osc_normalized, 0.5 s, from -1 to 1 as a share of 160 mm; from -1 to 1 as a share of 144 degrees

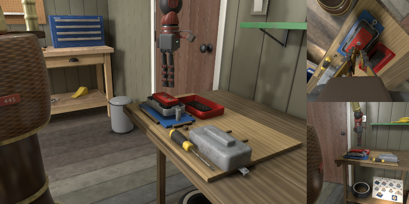R 440 489 156, 1 0 -100, -32 95 0, 13. Base. Camera 956 -169 377, -63 69 -34, 74 67 0

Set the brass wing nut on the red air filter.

[-0.109, 0.003, -0.140, 0.000, 0.002, 0.105, 0.86, 0.000, 0.000, 0.000]
